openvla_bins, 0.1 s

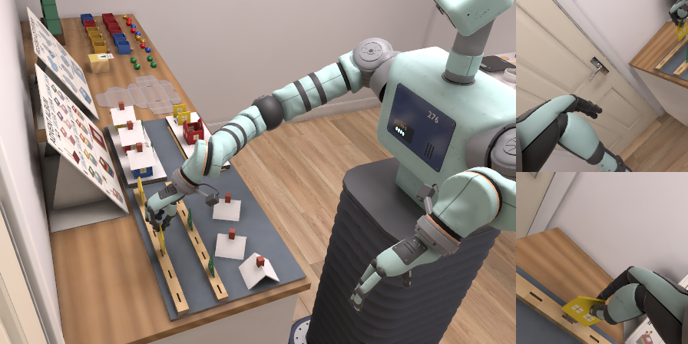R -223 126 1042, -15 80 58, -94 6 -33, 0, tips 12 34 104, 14 45 105, 5 37 60. L 194 187 716, -8 79 60, 91 -20 37, 81, tips 13 10 103, 18 -89 104, 3 -90 105. Base. Camera 849, 8 -79 -60

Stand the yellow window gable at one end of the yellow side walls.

127 117 132 128 128 128 0 128 128 128 128 128 128 128 128 127 128 128 128 128 128 128 255 128 128 128 128 128 128 128 128 128 128 128 128
